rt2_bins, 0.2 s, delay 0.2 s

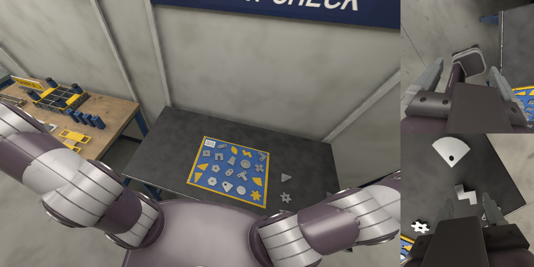R 251 -593 52, 1 0 -100, -67 -75 -1, 60. L 167 459 196, 0 0 -100, 84 -54 0, 94. Base. Camera 13 7 879, 59 8 -80, 13 -99 0

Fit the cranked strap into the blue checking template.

0 128 128 128 128 128 128 92 128 128 128 128 128 128 0 128 128 128
